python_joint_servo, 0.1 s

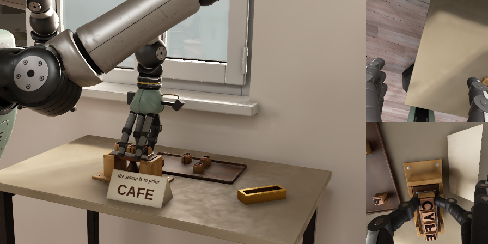R joints -24 127 26 128 -66 27 -18, 399 -335 94, -6 2 -100, -97 22 6, 20, tips 0 -20 144, 23 84 143, 0 18 146, -23 81 144. L joints 128 4 -117 86 -69 39 -100, 538 -1 151, 0 0 -100, 0 -100 0, 126, tips 0 76 145, 23 -74 147, 0 -74 147, -23 -74 147. Torso joints 567. Camera -778 -679 461, 95 20 -24, 22 -98 2
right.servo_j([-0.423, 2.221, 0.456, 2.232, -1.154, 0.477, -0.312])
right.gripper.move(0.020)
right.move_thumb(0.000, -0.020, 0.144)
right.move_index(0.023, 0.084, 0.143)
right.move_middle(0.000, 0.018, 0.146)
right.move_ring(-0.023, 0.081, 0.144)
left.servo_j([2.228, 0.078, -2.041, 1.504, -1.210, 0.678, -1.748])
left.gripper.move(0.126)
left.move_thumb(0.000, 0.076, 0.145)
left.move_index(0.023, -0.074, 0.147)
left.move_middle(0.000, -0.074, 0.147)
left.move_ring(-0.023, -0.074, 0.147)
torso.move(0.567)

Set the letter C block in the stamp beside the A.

right.gripper.move(0.051)
right.move_thumb(0.000, -0.048, 0.150)
right.move_index(0.023, 0.080, 0.144)
right.move_middle(0.000, 0.042, 0.150)
right.move_ring(-0.023, 0.076, 0.146)
